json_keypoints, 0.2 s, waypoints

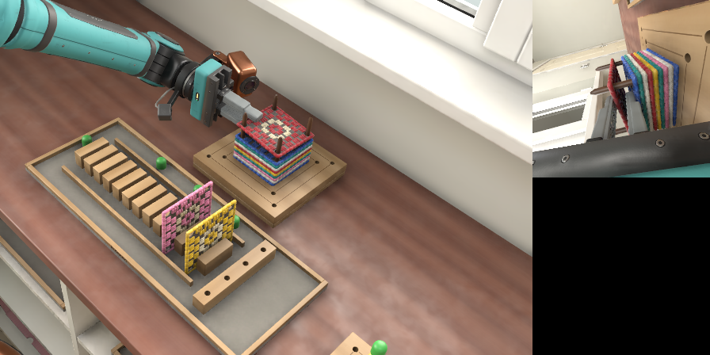R 702 -242 900, -1 -100 -10, 2 10 -100, 15. Camera -34 -667 1593, 64 33 -70, 55 -83 11
{"arm": {"points": [702.9, -122.8, 912.2, 701.2, -243.9, 918.0, 701.8, -240.5, 882.9]}}

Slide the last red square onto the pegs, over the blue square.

{"arm": {"points": [705.8, -110.0, 917.3, 703.8, -231.2, 922.5, 704.5, -227.3, 886.5]}}
